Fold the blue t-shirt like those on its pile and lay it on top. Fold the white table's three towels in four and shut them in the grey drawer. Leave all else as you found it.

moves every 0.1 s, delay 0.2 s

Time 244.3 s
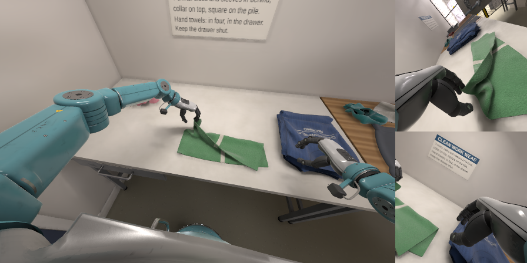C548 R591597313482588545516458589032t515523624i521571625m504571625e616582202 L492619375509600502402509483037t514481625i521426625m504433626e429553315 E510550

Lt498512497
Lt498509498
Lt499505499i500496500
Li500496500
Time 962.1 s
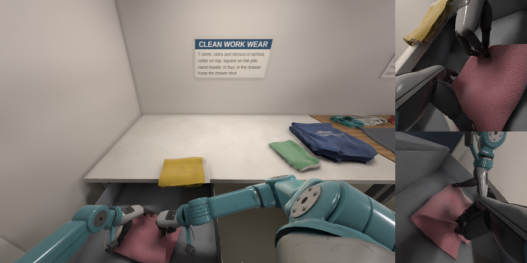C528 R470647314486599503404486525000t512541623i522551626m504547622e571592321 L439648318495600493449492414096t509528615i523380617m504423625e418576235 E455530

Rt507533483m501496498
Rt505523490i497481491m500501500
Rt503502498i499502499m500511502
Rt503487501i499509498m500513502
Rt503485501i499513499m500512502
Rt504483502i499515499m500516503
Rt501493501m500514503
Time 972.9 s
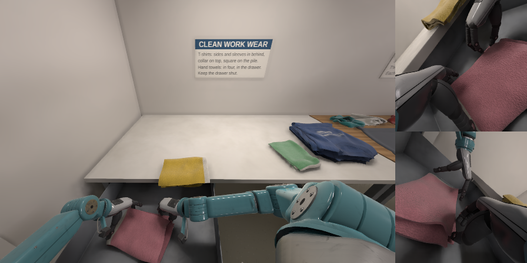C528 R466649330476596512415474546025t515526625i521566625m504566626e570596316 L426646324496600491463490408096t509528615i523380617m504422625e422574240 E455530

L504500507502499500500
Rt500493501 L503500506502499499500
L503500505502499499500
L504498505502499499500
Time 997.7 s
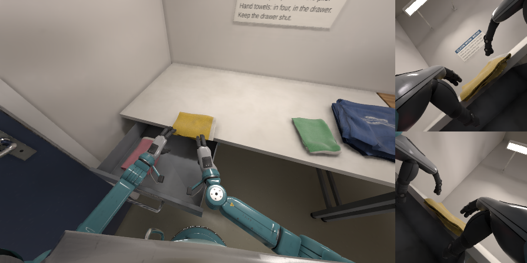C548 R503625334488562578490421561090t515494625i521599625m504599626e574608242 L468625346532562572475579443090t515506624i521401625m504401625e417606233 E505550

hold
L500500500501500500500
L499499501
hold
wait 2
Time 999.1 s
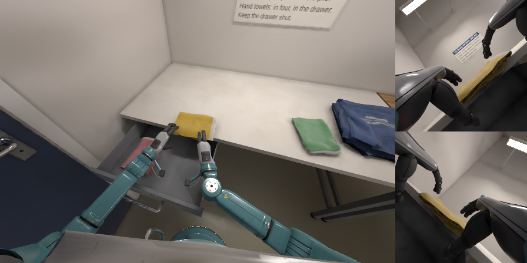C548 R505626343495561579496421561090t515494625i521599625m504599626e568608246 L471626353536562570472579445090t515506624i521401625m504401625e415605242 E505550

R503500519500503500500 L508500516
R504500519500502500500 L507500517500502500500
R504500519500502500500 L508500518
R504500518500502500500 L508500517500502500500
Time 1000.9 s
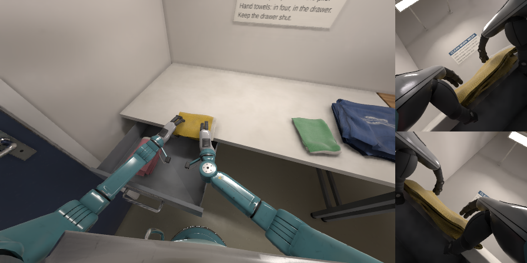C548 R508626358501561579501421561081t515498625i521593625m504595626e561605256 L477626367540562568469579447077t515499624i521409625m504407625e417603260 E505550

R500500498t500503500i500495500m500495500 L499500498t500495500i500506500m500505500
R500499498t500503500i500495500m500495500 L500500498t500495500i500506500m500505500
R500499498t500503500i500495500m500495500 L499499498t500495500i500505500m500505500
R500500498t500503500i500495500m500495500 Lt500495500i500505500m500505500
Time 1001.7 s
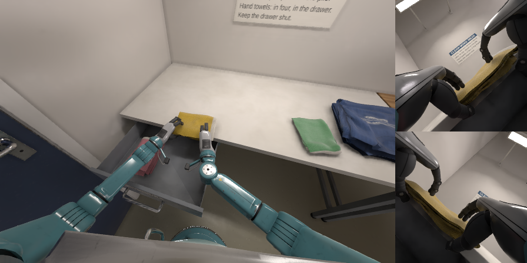C548 R508626356501561579501421561060t515506625i521580625m504583626e561605255 L476626366540562568469579447050t515487624i521425625m505420625e416603258 E505550

R500500498t500504500i500495500m500494500e501500500 L499500499t500496500i500504500m500505500
R500500498i500495500m500494500 L499500498t500496500i500504500m500505500
R500499498t500504500i500495500m500494500 L499499498t500496500i500504500m500505500
R500499498t500504500i500495500m500494500 L499499498t500496500i500504500m500505500
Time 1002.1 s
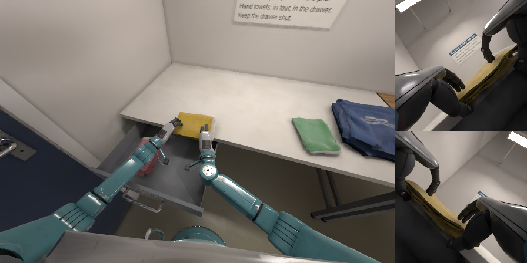C548 R508626355501561579501421561051t515509625i521574625m504576626e562605255 L475626365540562568469579447041t515483624i521429625m505426625e416603258 E505550

R500500498t500505500i500495500m500494500 L499499499t500496500i500504500m500505500
R500500498t500505499i500495500m500494499 L499500499t500495500i500504500m499505500
R500499498t500506500i500495500m500493499 L498500498t500495500i500504500m499505500
R500500498t500506500i500495500m500493499 Lt500495500i500505500m500506500
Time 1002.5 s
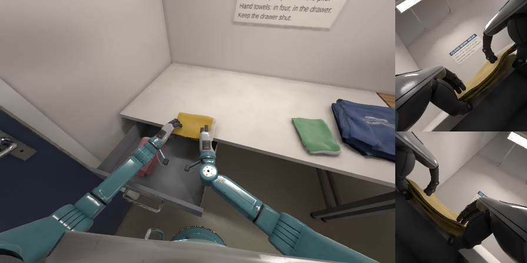C548 R508626355501561579501421561040t515514625i521568625m504570626e563606254 L475626364540562568469579447032t515479624i521433625m505431626e415603257 E505550

R500500498t500505500i500495500 L499500499t500495500i500505500m500506500
Rt500506500i500495500m500494500 L499500499t500495500i500505500m500506499
Rt500506500i500494500m500494500 Lt499495500i500506500m500507499
Rt500506500i500494500m500494500 Lt499495500i500507500m500507499
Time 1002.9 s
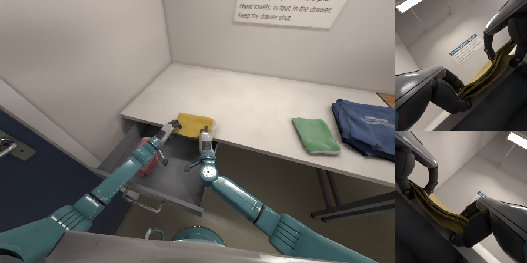C548 R508625354501561579501421561029t515520625i521563626m504565626e563606254 L475625364540562568469579447022t516473625i521437626m504436626e415603257 E505550

Rt500506500i500493500m500493499 Lt499495499i500507499
Rt500506500i500492499m500492499 Lt500494500i500509499m500507499
Rt499506500i500491499m500492499 Lt500494500i499505499m500507499
Rt499507499i500491498m500497498 Lt500499500m500505499
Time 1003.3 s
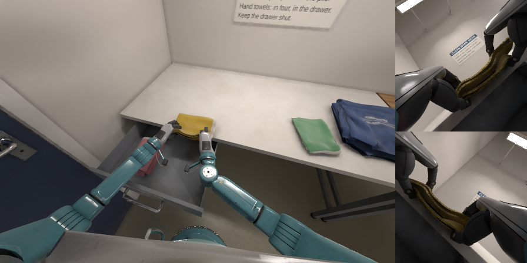C548 R508625354501561579501421561018t516526625i521558627m504561627e563606254 L474625364541561568469579447015t515470625i522440627m504440626e414603256 E505550

Rt499508500i500496499 Lt501482494i498516494m501509496
Rt500506500 Lt503469487i498525490m501514493
Rt501517495i498486495m500490497 Lt504460481i498531485m501517491
R501502500499501500500t503530487i497475489m500484494
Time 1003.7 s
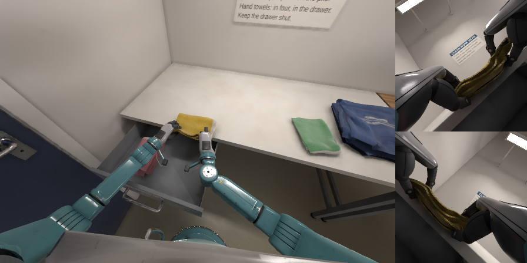C548 R507625354501561579501421561013t515529625i522556627m505560626e563606254 L474625364541561568469579447010t515467625i521442627m504442627e414603256 E505550

Rt504538481i497469485m500481492 Lt505465483
hold
hold
Ri497471485m504485493 Lt506465482
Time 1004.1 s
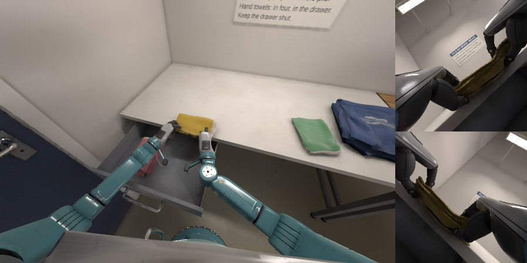C548 R507624354501561579501421561005t515534624i521553626m502556626e562606254 L475625364541561568469579448006t514464624i521443627m502443627e414603257 E505550

Rt505536482i497470485m504485493 Li498530485
Rm503484492
R502501501498500500500i496470484 L499500501498500501500
R503498502497500500500t504538481m503484492 L499497502497500502500
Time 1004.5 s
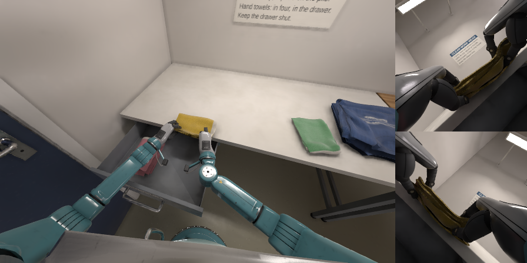C548 R507624354501561579501421561005t516534624i521552626m504555626e562606254 L475625364541561568469579448006t514464624i521443627m502443627e414603257 E505550

R503493502496501500500 L500492503497500503500m503517491
R503488503495501500500 L500488504496500503500
R503486504494501500500 L500485505496499503500
R503485504494500500500 L500484505496499503500m504516492
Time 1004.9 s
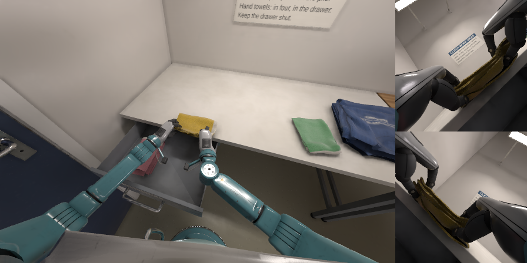C548 R507622354501564577501423564003t516534624i522552626m501552626e563606254 L475622364540564566467577445005t514464624i521444627m501443626e412601258 E505550

R503484504494500500500 L500484505495500503500
R503484505494500500500 L500483506494500503500
R502485506494500500500 L501484507494500504500
R503485506494501500500 L501485506495500504500
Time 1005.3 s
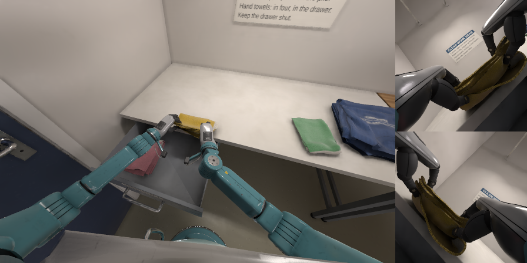C548 R508616356500570571501429570003t516534624i522552626m501551625e563606255 L475616366537570561464571440005t515464624i522445626m506444627e407597263 E505550

R503488506494501500500m504487493 L501487505496500503500i497529486
R502491504496500499500 L500491504497500502500
R502495502498500499500 L499495503t504464482
Rt504539481
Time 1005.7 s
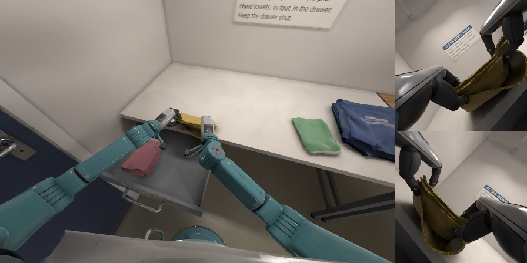C548 R509611358501576565502435576003t516534624i522552626m501551626e562604258 L476611368534576556461565435005t516464624i522445627m507444627e402590271 E505550

Lm498516492
Li497529485
Lm499517491
Lt505463481
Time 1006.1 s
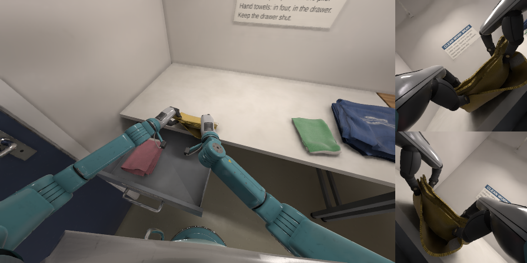C548 R509610358501577564501436577003t516534624i522552626m501551626e562604259 L476610368533576555461564434005t515465624i522446627m505444627e402589272 E505550

hold
Lt506462481
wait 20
R501502498501500500500e503500500 L498502499
R500504496502500500500e503502497 L497504496502500499500
R499507493504501500500e502503493 L497507493504500498500
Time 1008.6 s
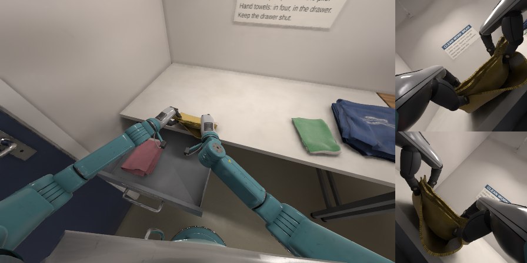C548 R509610358501577564501436577003t516534624i522552626m501551626e562604259 L476610368533576555461564434005t514465624i521446627m502445627e402588272 E505550

R498510491505501499500e500504490 L496510492504499498500
R498511491505500499500m504487492 L496511492504499497500
R498512491505500499500 L496511492505500497500
R498512492505500500500 L496512492505500498500
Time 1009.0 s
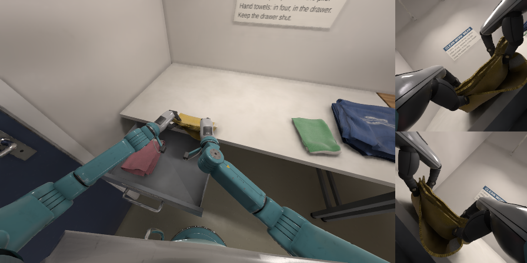C548 R508613355501573568502432573003t516534624i522552626m501551626e563605257 L475613365535574558462568437005t514465624i521445627m502445627e403592267 E505550

R497512492505500500500 L496512492505500498500
R498512492505500500500 L496512493505500497500i497530485
R498513492505500500500 L496512493504499498500
R498514493505500499500 L497513494504499498500
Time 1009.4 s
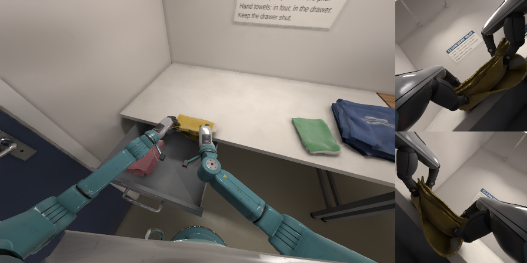C548 R507618352501568573501427568003t516534624i522552626m501551626e563606253 L474618362538568562465573441005t514465624i521445627m502445627e406598259 E505550

R499513494504500499500 L497512494504500498500
R499511495503500500500 L498511495503500498500
R499508496502500500500 L498508497
R500505498 L499504499
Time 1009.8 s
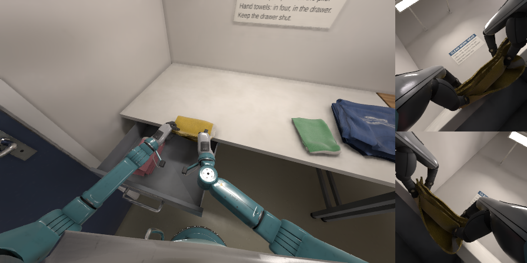C548 R506623349501563577501423563003t516534624i522552626m501551626e562607250 L473623359540563566467578446005t514465624i522446627m502445627e410602253 E505550

hold
hold
hold
hold
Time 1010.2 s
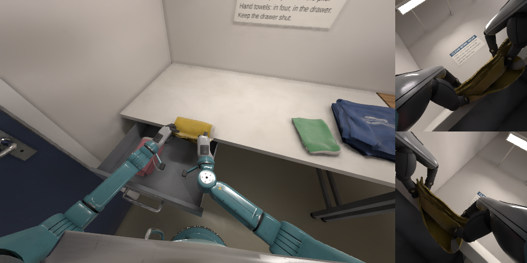C548 R506625348501562579501421562003t516534624i522552626m501551626e562607250 L473625358541562567468579447005t514465624i522446627m502445627e412603252 E505550

R501500502 L500500502
R502500504 L501500504
R503500506 L501500506
R504500507 L502500507
R504500508 L502499508
R504500509 L502499508
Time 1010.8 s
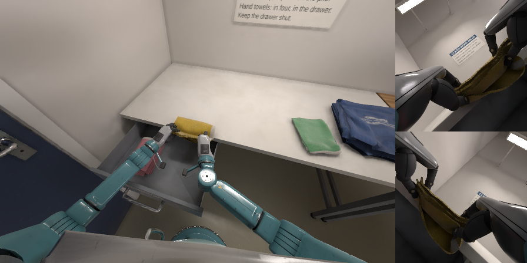C548 R506625350501562579501421562003t516534624i522552626m501551626e562607250 L473625360540562567468578447005t514465624i522446627m502445627e412603253 E505550

R505500509501501500500 L502500507
R505500508 L502501506
hold
L501501505
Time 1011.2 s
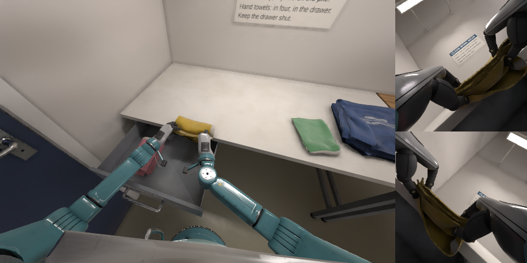C548 R506625352501562579501421562002t516534624i522552626m502550625e562607252 L474625362540562567468578447005t514465624i522446627m502445627e413603256 E505550

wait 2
L501501504
hold
R504500504 L501500503501500500500
R504498502 L500498502502500499500
R503496500502501499500 L500496501502500498500
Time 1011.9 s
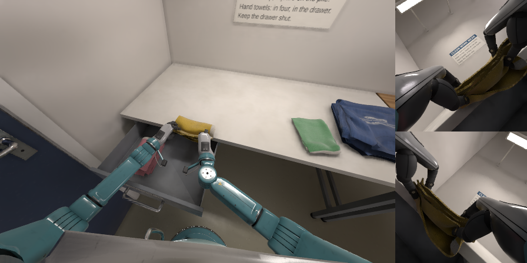C548 R506624352501562579501421562002t516534624i522553626m502550625e562607252 L474624362540562567468578447005t514465624i522446627m502445627e413602256 E505550

R502494499504500499500 L499493499503500498500
R501492498504500500500 L499491499503500498500
R501491498504500500500 L499491499504500498500
R501490500504500499500 L500490501
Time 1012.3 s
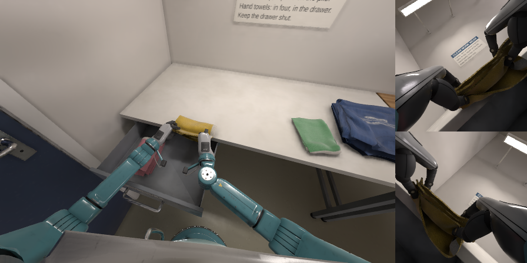C548 R506622351501559581501419559002t516534624i522552626m502551625e562607251 L474622361542559569470581449005t514465624i522446627m502445627e413603254 E505550

R501489502 L501489502
R502489505 L501488505
R503492507 L502491507
R504496507 L503495508
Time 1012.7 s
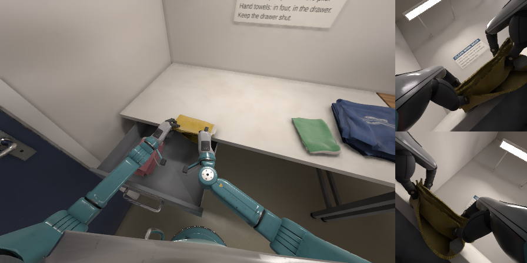C548 R506618351501556583501417556002t516534624i522552626m501551626e563607251 L474618362543557571471582452005t514465624i522446627m502445627e413603254 E505550

R503499507 L502499508
R503503507 L502503507
R503507508 L502506507
R504508507 L503508507
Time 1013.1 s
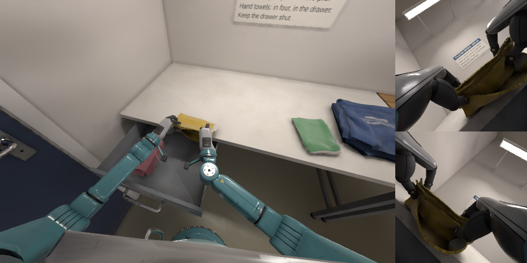C548 R508616354501556583501417556002t516534624i522552626m501551626e563606253 L475616365543557571471582452005t514465624i522446627m502445627e413602257 E505550

R503508506 L502508506
R502506503 L501506504
hold
hold
